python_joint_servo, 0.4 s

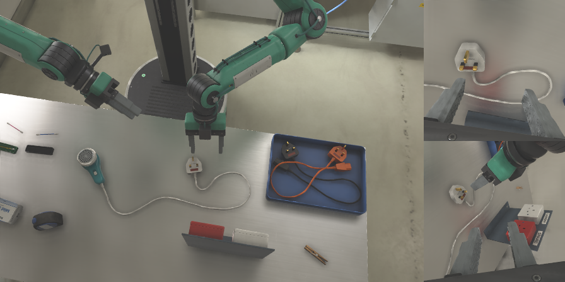R joints 74 27 -94 101 -108 27 -89, 580 98 1111, 22 79 -58, 15 56 82, 33. L joints 28 44 -46 106 31 -81 52, 584 290 952, 38 8 -92, -14 99 3, 72. Torso joints 835. Camera 964 375 1876, -40 -7 -91, -17 99 -1
right.servo_j([1.293, 0.475, -1.648, 1.761, -1.883, 0.463, -1.546])
right.gripper.move(0.033)
left.servo_j([0.482, 0.760, -0.796, 1.842, 0.533, -1.407, 0.905])
left.gripper.move(0.072)
torso.move(0.835)

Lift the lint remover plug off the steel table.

right.servo_j([1.293, 0.475, -1.648, 1.762, -1.884, 0.463, -1.545])
left.servo_j([0.473, 0.630, -0.809, 1.831, 0.384, -1.493, 1.104])
left.gripper.move(0.075)
